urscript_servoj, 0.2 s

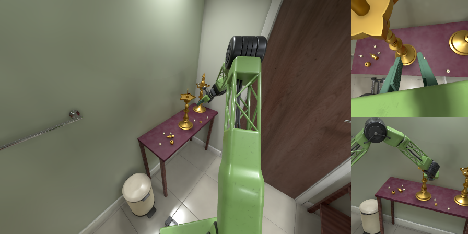R joints 20 43 92 -121 -48 66, 970 -169 951, 42 52 -75, 78 -63 0, 37. Torso joints 566. Base. Head -9 35. Camera 27 181 1504, 81 -12 -58, -15 -99 0
servoj([0.3496, 0.7453, 1.6059, -2.1121, -0.8294, 1.1550])
rq_move(165)
set_torso([0.566])
set_base([0.000, 0.000, 0.0000])
set_head([-0.1497, 0.6190])

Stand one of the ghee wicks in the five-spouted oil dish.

servoj([0.3369, 0.8075, 1.5842, -2.1005, -0.7854, 1.1489])
set_base([0.000, 0.000, -0.0001])
set_head([-0.1479, 0.6198])
